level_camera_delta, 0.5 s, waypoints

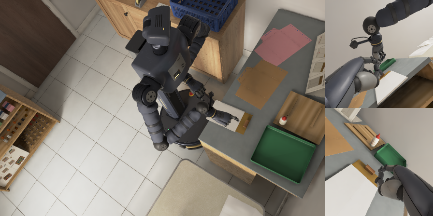R -5 1579 518, 13 99 -4, 93 -14 -34, 0, tips 33 78 95, 29 110 121, 6 40 64, -10 38 58, -22 37 54. L -147 1578 675, 43 71 -56, -43 71 56, 0, tips 32 -78 95, 29 -110 121, 5 -40 64, -10 -38 58, -22 -38 54. Base. Camera 2454, -23 90 37, 97 25 0

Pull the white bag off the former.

R617492496503514510500t500500500i500500500m500500500r500500500l500501500 L500501500500500500500t500500500i501500500m500500500r500500500l500500500 B500500500
